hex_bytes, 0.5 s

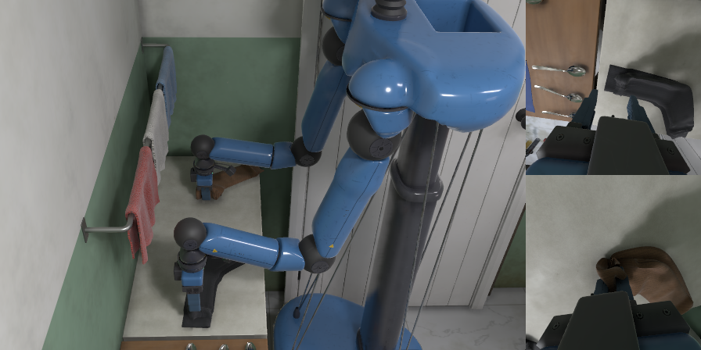R -168 1216 1446, -1 99 16, -4 -16 99, 14. L -151 1129 934, 0 100 0, -3 0 100, 55. Base. Camera 2014, 1 62 79, 100 -2 0

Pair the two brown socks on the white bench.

80B6E27838E481175FE0B8008008008008008006A0800800800
